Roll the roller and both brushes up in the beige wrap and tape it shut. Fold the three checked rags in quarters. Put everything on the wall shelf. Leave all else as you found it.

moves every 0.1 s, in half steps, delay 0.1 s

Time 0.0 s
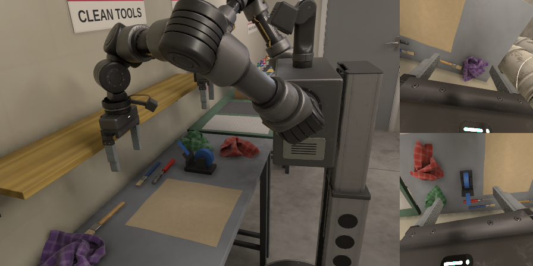C522 R502582524500600500475500403110e545485568 L446585422500600500475500403110e496509385

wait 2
L501498496500502500500
L499496489501506503500
L499494483501510504500
L501490477501512504500
L501488471502516507500e524492478
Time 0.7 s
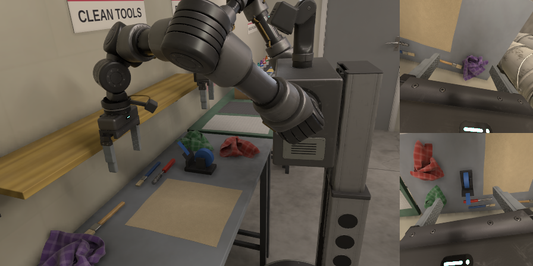C522 R502582524500600500475500403110e545485568 L446583418498600501469500405110e499509382

L500488466501520509500e530492472
L502488461501526509500e533496469
L504488457501528509500e535500463
L505490453503530511500e539502458
L507494447503534511500e543506453
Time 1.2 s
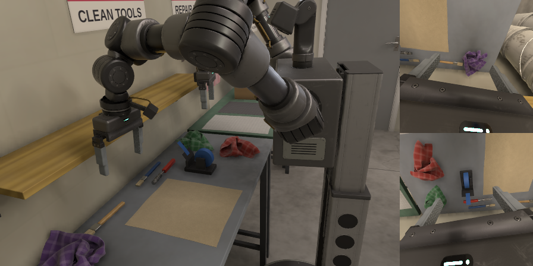C522 R502582524500600500475500403110e545485568 L447580407489599504447498415110e508508372

L510500444502538513500e545512452
L512506445502540513500e546518450
L512514445500542513500e545526447
L513522447500544513500e543534447
L514532450501548515500e541544444
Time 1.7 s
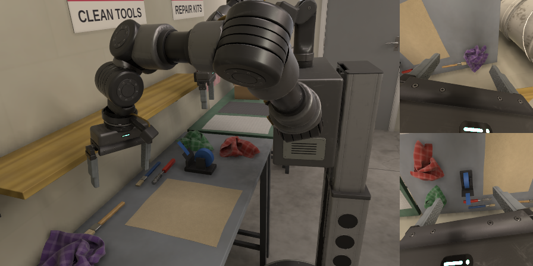C522 R502582524500600500475500403110e545485568 L450583392480597512419491442110e520514358

L514542456501552515500e539552445
L516554463501554515500e534560448
L514562475501556515500e529568450
L513568487503558518500e523576455
L513576500502562520500e520582458
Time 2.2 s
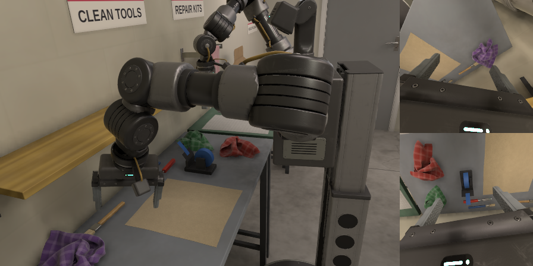C522 R502582524500600500475500403110e545485568 L454598384476593526403478489110e529532344

L510578514501564523500
L510582528502568526500
L508580545503570528500e495594482
L505576561503570530500e490594486
L504572577501572534500e478596495
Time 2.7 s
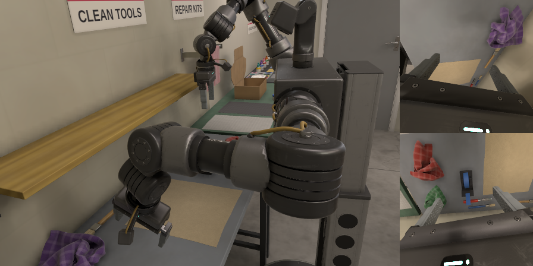C522 R502582524500600500475500403110e545485568 L456620393476586544423455546110e530557337

L504566590502574539500
L504558598503574541500e467584510
L505550607503574541500e458582520
L506540616504574546500e453576527
L510530619503572547500e452562531
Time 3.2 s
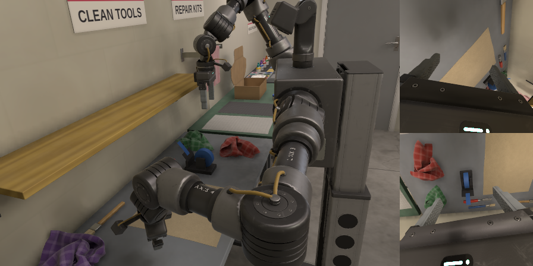C522 R502582524500600500475500403110e545485568 L457635421482576562492436576110e520580341

L515526621505570548500e450558536
L517516621507570551500e446556543
L522510619504568552500e445546545
L524504613504564552500e445534547
L529498611507564551500e446528550
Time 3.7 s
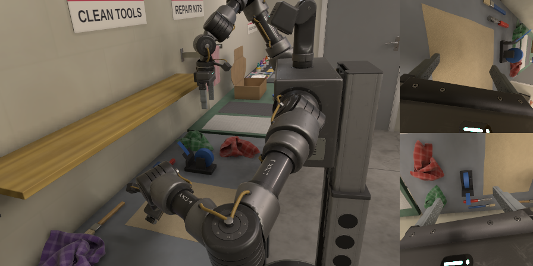C522 R502582524500600500475500403110e545485568 L462640453492568573566448554110e504594353

L530496600507560549500e448522550
L533494593505556548500e450516551
L535492587506552546500e452510552
L536492577507548544500e457504549
L535492568506546540500e462506545
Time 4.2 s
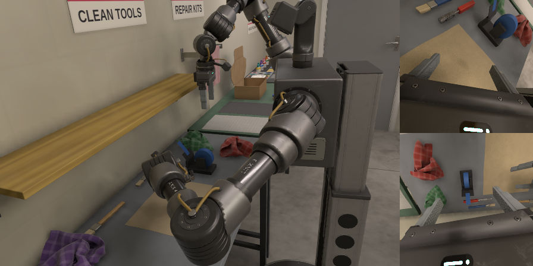C522 R502582524500600500475500403110e545485568 L471638478503563578599485508110e491598367

L533492559505542537500e465500543
L530494550504536533500e469496538
L528494543505532529500e474498536
L524494537505528525500e477496530
L520494530503524522500e479490527
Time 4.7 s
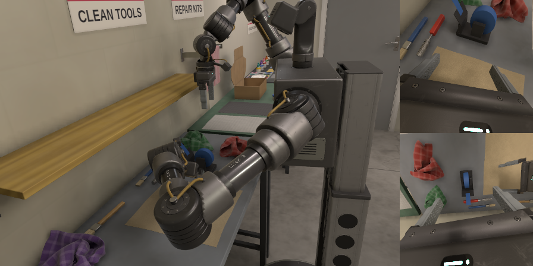C522 R502582524500600500475500403110e545485568 L478637492511562578595515475110e483597377

L518496523503518518500
L513498517503514511500
L509498511501508509500
L505500504499504504500
L502500501
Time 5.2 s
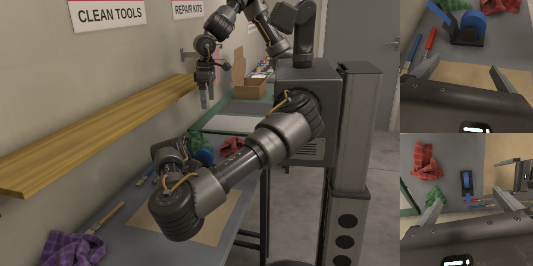C522 R502582524500600500475500403110e545485568 L481636496513562577590526464110e480597381

hold
hold
L496502507
L491508516
L482516528
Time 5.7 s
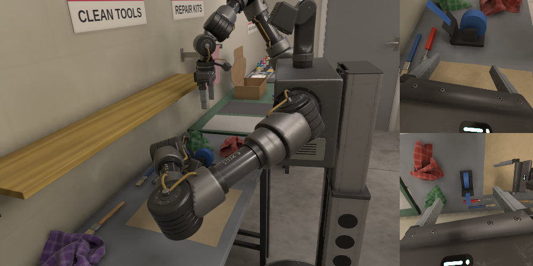C522 R502582524500600500475500403110e545485568 L480637497513562577590526464110e479597383

L473520537
L471522543
L471522543
L471522543
L472522541
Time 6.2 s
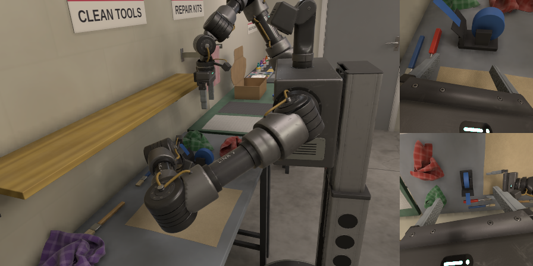C522 R502582524500600500475500403110e545485568 L473643508514562577590525464110e475601394

L471522543
L470520541
L466516539
L464512539502498501500
L460506538
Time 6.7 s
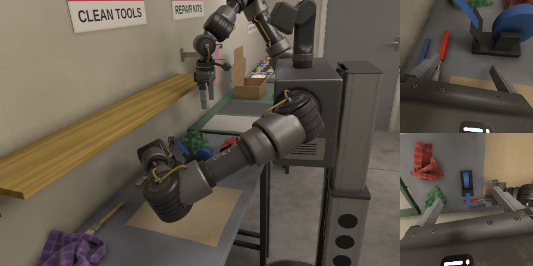C522 R502582524500600500475500403110e545485568 L464648520514562577590526464110e472603406

L457502534
L455500534499500502500
L455502534
L455502534
L458502533
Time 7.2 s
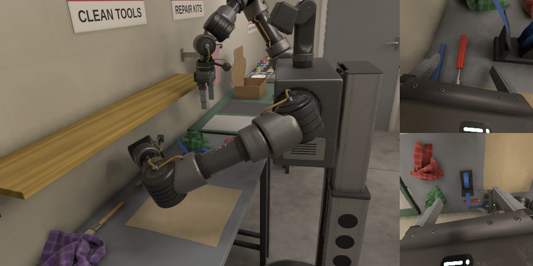C522 R502582524500600500475500403110e545485568 L452648529513562577589526464110e469601419

L465506529498498493500
L475510524494498487500
L487514513493500483500
L496514505492500480500
L502514501492500480500
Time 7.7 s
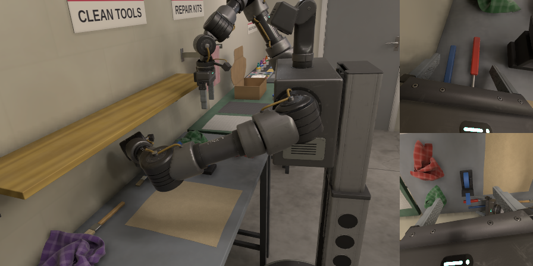C522 R502582524500600500475500403110e545485568 L446651534521563574592513463110e467597432

L504512501491500482500
L501510503494500485500
L501506503497500491500
L502504501
hold
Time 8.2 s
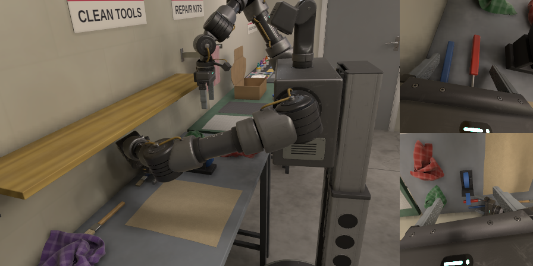C522 R502582524500600500475500403110e545485568 L447654534529564572593500463110e467595438

hold
hold
L500502500
L500506500498500499500
L500508500
L500506500
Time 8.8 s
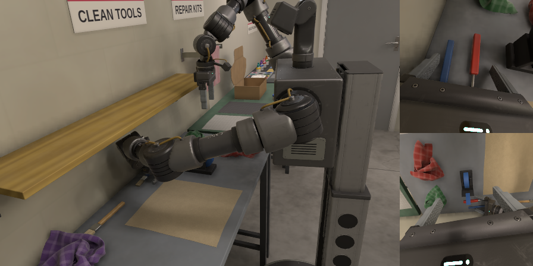C522 R502582524500600500475500403110e545485568 L446655534529564571593500463110e468595439

L500506500
L500506500
L502506501
L500500500
hold
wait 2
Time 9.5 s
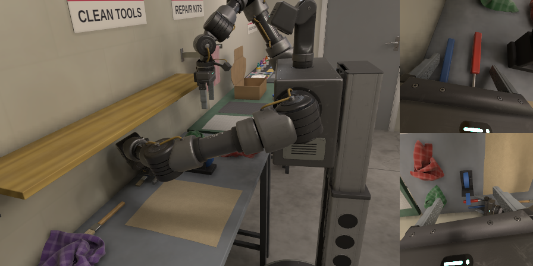C522 R502582524500600500475500403110e545485568 L446656534529564571593500463110e468596439

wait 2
L507498504500500500494
L510498508
L507498504500500500494
L502498501500500500494
hold
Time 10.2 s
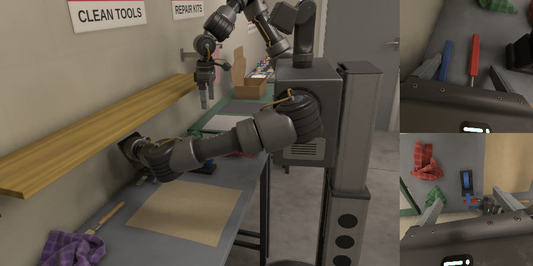C522 R502582524500600500475500403110e545485568 L448655535529564571593500463104e468596439

L500500500
hold
L500500500500500500494
hold
L500500500500500500494
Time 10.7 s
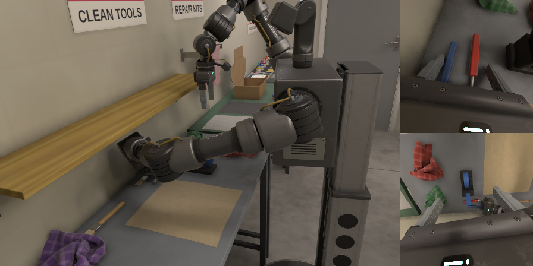C522 R502582524500600500475500403110e545485568 L448655535529564571593500463092e468596439

hold
L502500501500500500494
hold
hold
L500500500500500500494
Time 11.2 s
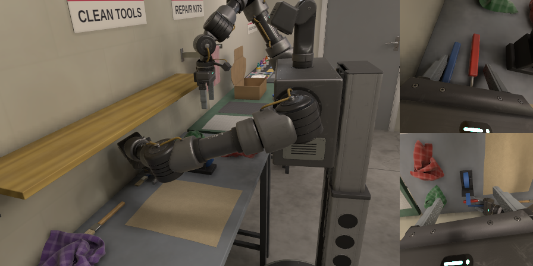C522 R502582524500600500475500403110e545485568 L448655535529564571593500463080e468596439

hold
L500498500500500500494
hold
hold
L500500500500500500494
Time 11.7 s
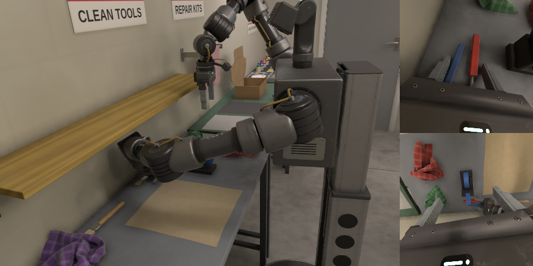C522 R502582524500600500475500403110e545485568 L448655535529564571593500463068e468596439

hold
L500500500500500500495
hold
L500500500500500500494
hold
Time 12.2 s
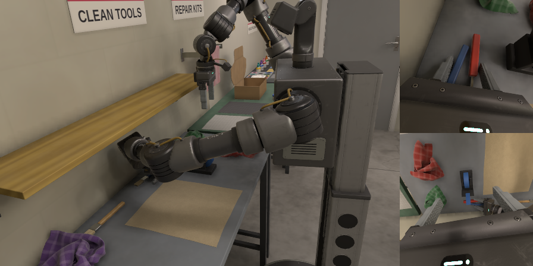C522 R502582524500600500475500403110e545485568 L448655535529564571593500463051e468596439

L500500500500500500496
hold
L502500501500500500494
hold
L501500498500500500495
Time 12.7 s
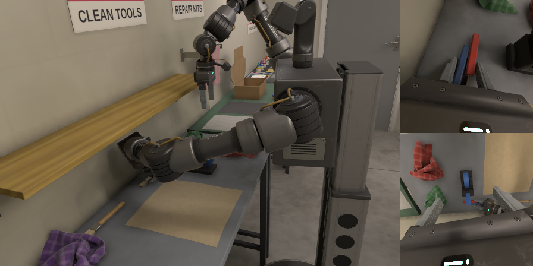C522 R502582524500600500475500403110e545485568 L448655535529564571593500463041e468596439

hold
hold
L500500500500500500494
hold
hold
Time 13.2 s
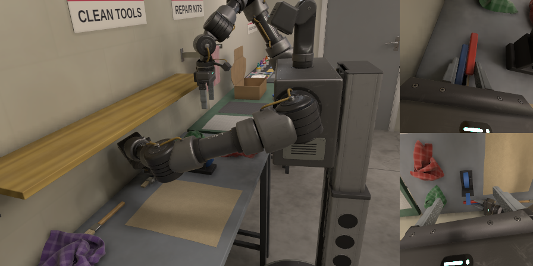C522 R502582524500600500475500403110e545485568 L448655535529564571593500463034e468596439

L500500500500500500494
L500500500500500500494
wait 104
L499492496
L498484487
L495480471499500502500
L493480456
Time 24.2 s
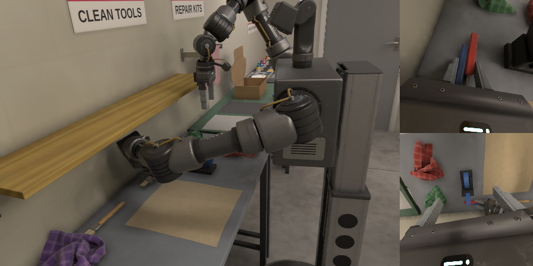C522 R502582524500600500475500403110e545485568 L447653532528565571593500463034e467595435

L492486447
L491494442
L491498442
L493498443
L495498444
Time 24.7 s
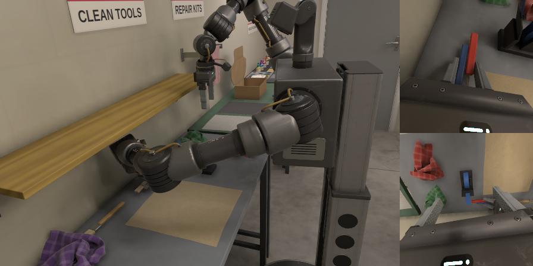C522 R502582524500600500475500403110e545485568 L445651517528565571593501463034e467594421

L499498445
L513498447
L527498450
L534498454
L539498458
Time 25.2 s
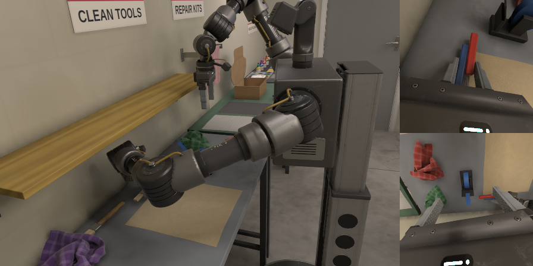C522 R502582524500600500475500403110e545485568 L449651503528565571593501463034e469596406

L543498459
L542498461
L542498461501502498500
L543500459
L541500459
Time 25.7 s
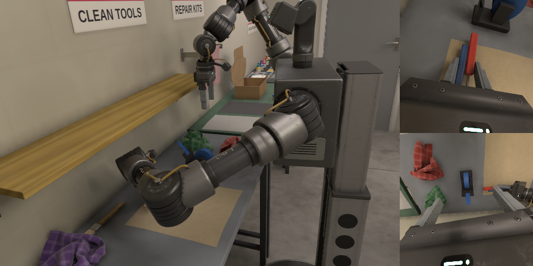C522 R502582524500600500475500403110e545485568 L461650492528565571593500463034e475598391

L543498459
L544498462
L543498464
L545500466
L548500469
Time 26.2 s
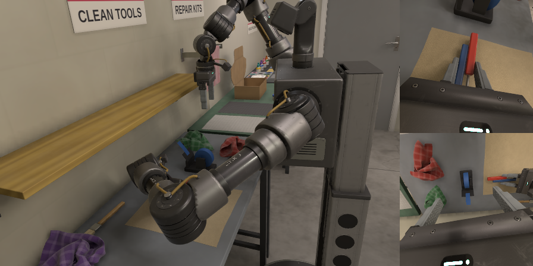C522 R502582524500600500475500403110e545485568 L473650482528565571593500463034e482598378

L551502472
L551502472
L551502472
L551500472
L553500473
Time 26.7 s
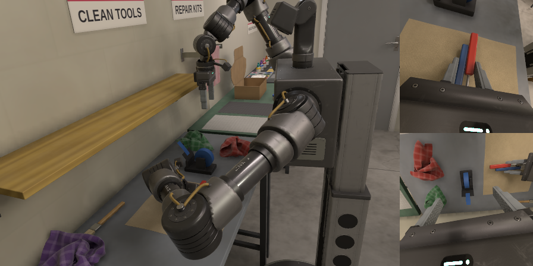C522 R502582524500600500475500403110e545485568 L486651474528565571593500463034e490598368

L550502474
L538502481
L525500487
hold
L503500499
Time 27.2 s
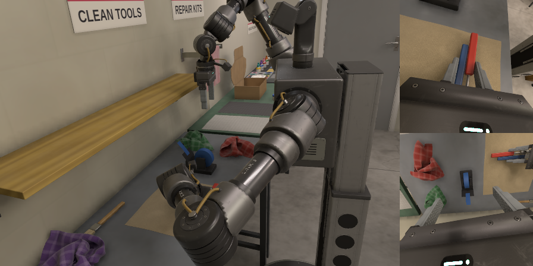C522 R502582524500600500475500403110e545485568 L495651470529565571593500463034e495598362

hold
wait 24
L500502500
L500504500
L500506500
L501508498
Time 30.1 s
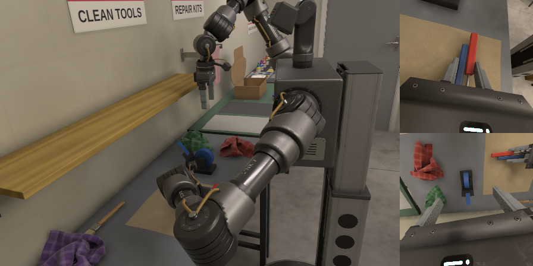C522 R502582524500600500475500403110e545485568 L495652470529565571593500462034e496598362

L501508498
L500506500
L498506499
L498506499
L498506499
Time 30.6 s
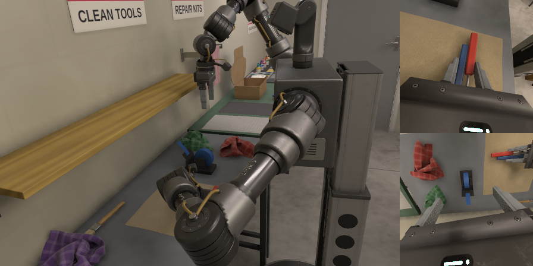C522 R502582524500600500475500403110e545485568 L495654469529565571593500462034e496599362

L500506500
L501506498
L501506498
L500504500
L500500500
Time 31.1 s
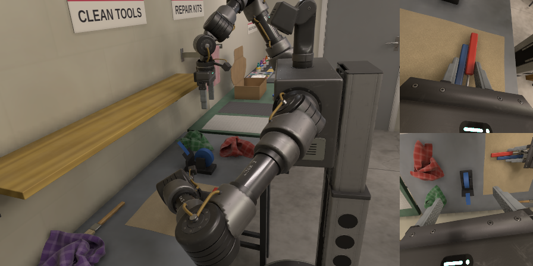C522 R502582524500600500475500403110e545485568 L495655469529564571593500462034e496600362

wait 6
L500500500500500500505
hold
hold
hold
hold
hold
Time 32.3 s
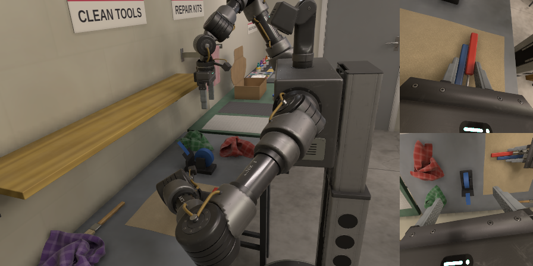C522 R502582524500600500475500403110e545485568 L495655469529564571593500462034e496600362

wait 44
L500500500500498500510
L500500500500498500509
hold
hold
L502500501500500500512
hold
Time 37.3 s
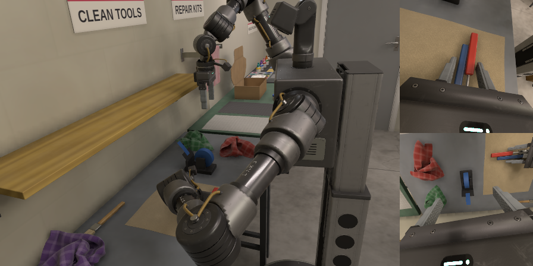C522 R502582524500600500475500403110e545485568 L495655469528564571593500463044e497600362

L500500500
hold
hold
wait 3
L499490497
L496478494498502499503
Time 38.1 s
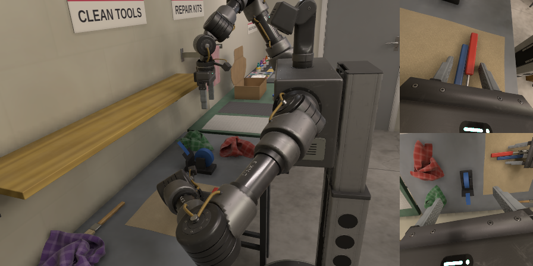C522 R502582524500600500475500403110e545485568 L495654469528564571593500463056e497599362

L490462491
L483454486499498502500
L466466482501494504500
L449482481502490507500
L439496482502488507500
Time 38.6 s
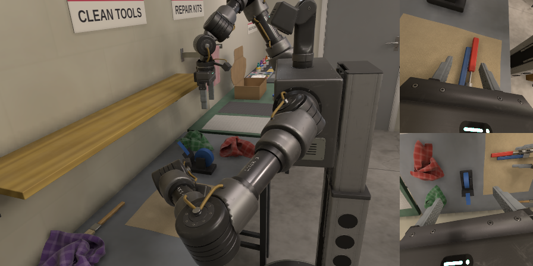C522 R502582524500600500475500403110e545485568 L487646465524565572594503467059e497593359

L436500483502488507500
L436500483502488507500
L438502484501488509500
L437502481501486509500
L437500481501486509500
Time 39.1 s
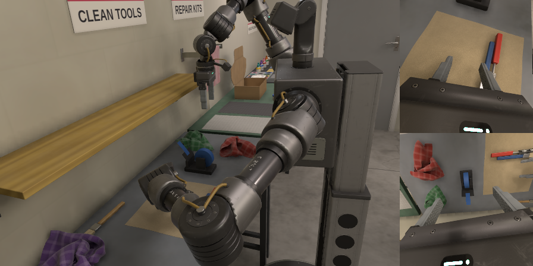C522 R502582524500600500475500403110e545485568 L470646460511565575597510478059e498592357

L436500483501486509500
L438502484502486507500
L439502482502486507500
L438500484501488509500
L437500486501488509500
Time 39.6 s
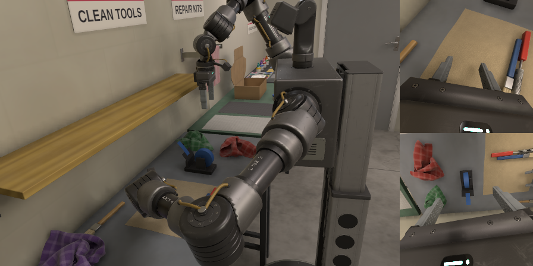C522 R502582524500600500475500403110e545485568 L453646455497564577598517490059e498592357

L437502488502490507500
L437502494501492504500
L439502501499494502500
L439504507
L439504512
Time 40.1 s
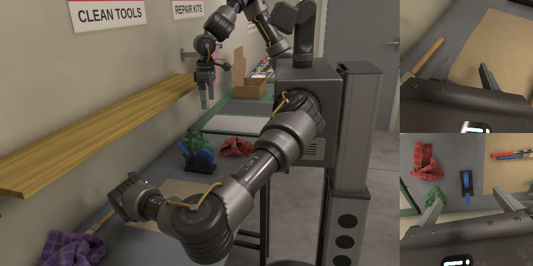C522 R502582524500600500475500403110e545485568 L436647454490563577598520496059e493593363

L439504512
L439504512
L441504512
L441504512
L439504512
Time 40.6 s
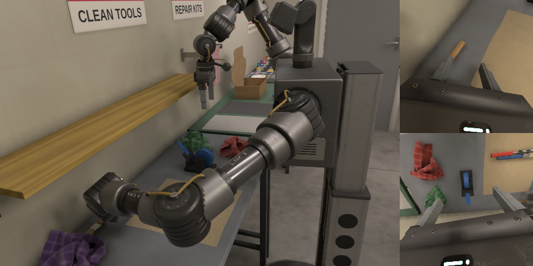C522 R502582524500600500475500403110e545485568 L419648457490563577598520496059e482593376

L442506510501500498500
L460510508499500489500
L479514506497500482500
L490516505498498480500
L497514503498498480500
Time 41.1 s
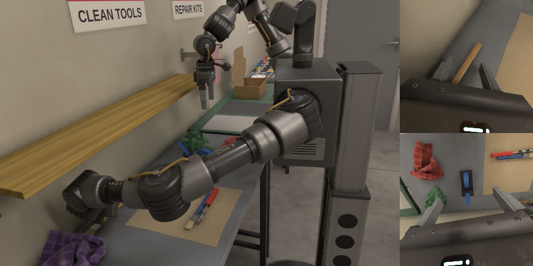C522 R502582524500600500475500403110e545485568 L410652459497564577600509496059e472590392

L499510502499500483500
L500506500499500489500
L500504500
hold
hold
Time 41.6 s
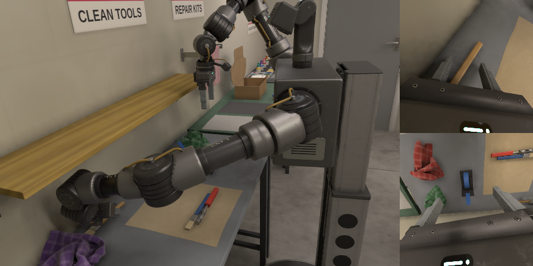C522 R502582524500600500475500403110e545485568 L410653459503564576600500496059e469588399

L498502499500500500496
L497506497500500500494e499496502
L497508497500500500494e501496498
L499506496e501500498
L499504497500500500494
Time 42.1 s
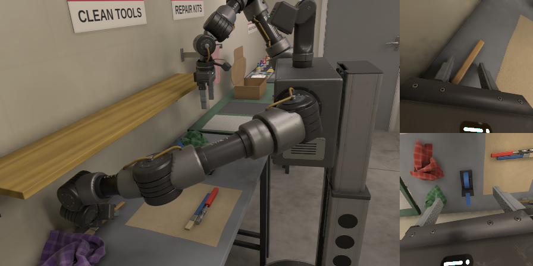C522 R502582524500600500475500403110e545485568 L409655458503564576600500496053e469588400

hold
L500500500500500500493
L502500501500500500494
hold
L500500500500500500494
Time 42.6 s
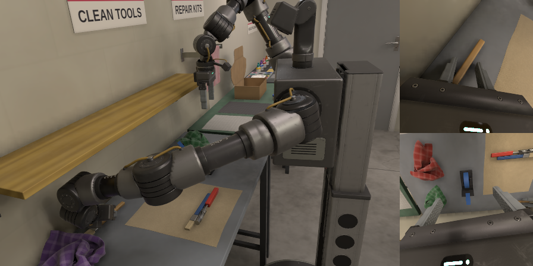C522 R502582524500600500475500403110e545485568 L409655458503564576600500496041e469588400

hold
hold
L500500500500500500494
hold
L500500500500500500496
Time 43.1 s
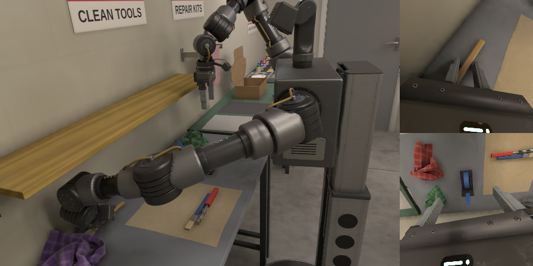C522 R502582524500600500475500403110e545485568 L409655458503564577600500496029e469588400

L500500500500500500494
L502500501500500500494
L502500501500500500494
L500500500500500500493
hold
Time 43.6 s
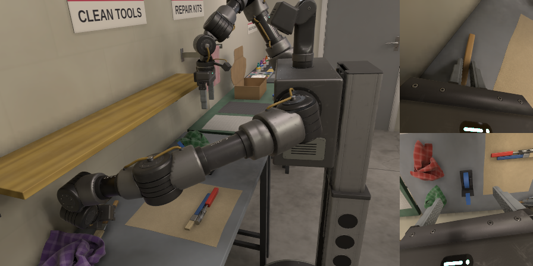C522 R502582524500600500475500403110e545485568 L409655458503564577600500496015e469588400

hold
L500500500500500500494
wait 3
L508492502
L515484505
L534478507500502500500
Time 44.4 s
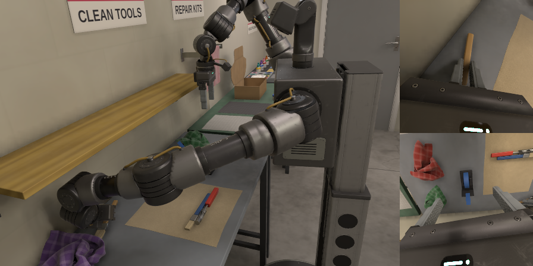C522 R502582524500600500475500403110e545485568 L410654459503564576600500496015e470588397

L550478508500506500500
L561484505500510500500
L566490505501512498500
L566492505501512498500
L564492504500512500500
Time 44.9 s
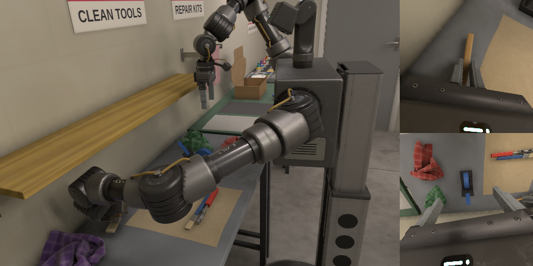C522 R502582524500600500475500403110e545485568 L424650460508565576599500489015e477590383

L566494505500512500500
L566494505503512499500
L566494505503512499500
L566494505501512498500
L566496505500510500500
